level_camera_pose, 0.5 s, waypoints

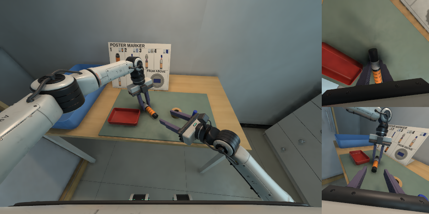R 32 422 305, -67 37 65, 70 0 72, 65. L -91 493 433, 12 98 -15, 76 0 65, 30. Base. Head 0 49. Camera 1277, 0 75 66, 100 0 0
R508605326433537565570500572065 L477623358512598485576500565030 B500500500 E500500

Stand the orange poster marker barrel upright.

R508605326434538565570500572065 L478616358513598485576500565000
